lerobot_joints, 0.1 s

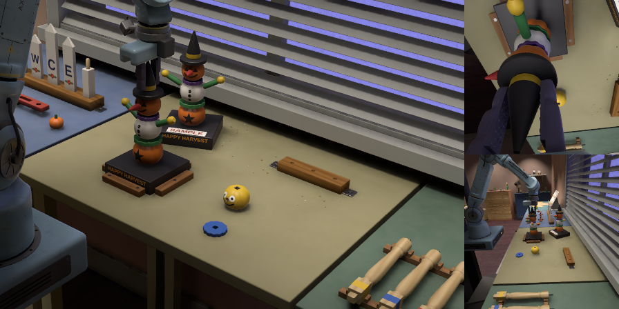R joints -15 20 -17 113 -7 57 69, 496 14 216, 0 0 -100, 100 0 0, 30. Torso joints 485. Camera -616 -949 817, 73 50 -46, 58 -81 5
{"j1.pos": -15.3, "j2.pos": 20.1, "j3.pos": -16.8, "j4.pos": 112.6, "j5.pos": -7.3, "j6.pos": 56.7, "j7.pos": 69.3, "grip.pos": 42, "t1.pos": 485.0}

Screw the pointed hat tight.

{"j1.pos": -20.1, "j2.pos": 20.7, "j3.pos": -23.9, "j4.pos": 113.2, "j5.pos": -3.7, "j6.pos": 56.5, "j7.pos": 94.1, "grip.pos": 0, "t1.pos": 484.9}
